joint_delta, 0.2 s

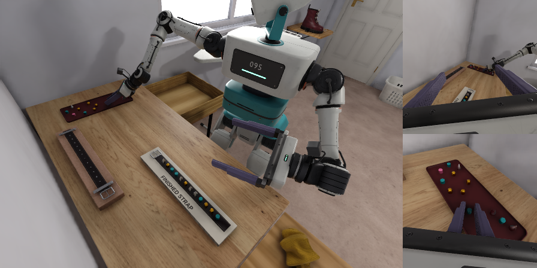R joints 33 98 -75 109 14 -50 -65, 386 -671 25, 47 -61 -63, -79 -61 0, 23. L joints 32 28 -3 102 -72 78 -28, 489 99 303, 16 -98 -7, -93 -17 33, 128. Torso joints 278. Base. Camera 862 252 692, -62 -39 -68, -60 80 8

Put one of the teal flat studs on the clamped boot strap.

R499498499498497500503477 B500500500
